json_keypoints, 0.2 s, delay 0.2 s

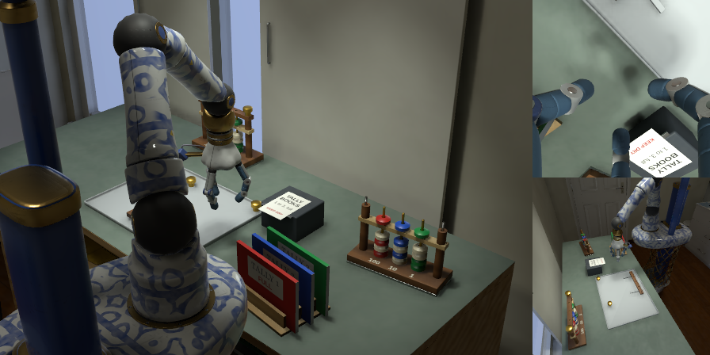R 427 258 139, 0 0 -100, 97 26 0, 56, tips 0 -36 147, 31 18 147, -31 18 146. Base. Camera -580 -876 1029, 62 61 -49, 70 -72 -1
{"arm": {"points": [427.1, 258.6, 259.3, 390.0, 248.5, 139.5, 463.2, 268.4, 139.1], "thumb": [0.0, -36.0, 146.6], "index": [31.0, 17.8, 147.0], "middle": [-31.4, 17.8, 146.3]}, "base": [0.0, 0.0, 0.000]}

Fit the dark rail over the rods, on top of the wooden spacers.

{"arm": {"points": [376.4, 367.1, 222.6, 338.6, 364.7, 102.6, 414.5, 370.9, 102.7], "thumb": [0.0, -35.9, 146.9], "index": [31.0, 17.9, 147.0], "middle": [-31.4, 17.9, 146.4]}, "base": [-0.1, 0.0, 0.000]}
